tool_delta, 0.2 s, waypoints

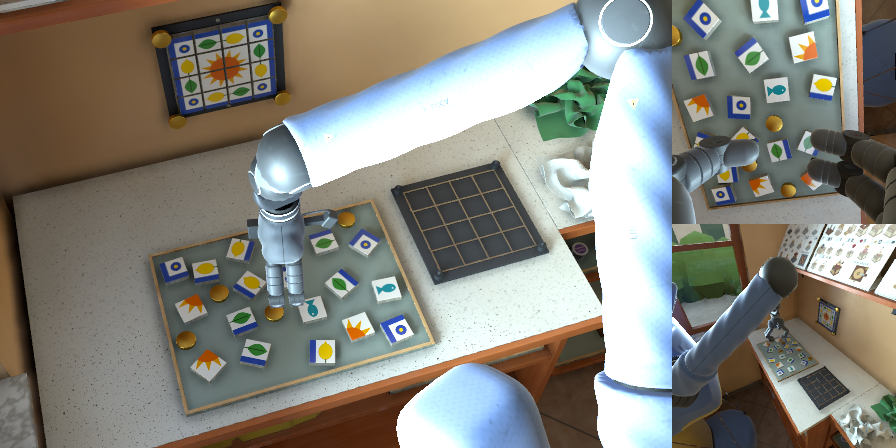R -70 1198 763, 0 100 0, 11 0 -99, 45, tips 0 -35 159, 15 33 160, -15 33 160. Base. Camera 1358, 1 81 59, 100 -1 0

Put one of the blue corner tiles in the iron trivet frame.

R503474528500500500499t500500500i500500500m500500500
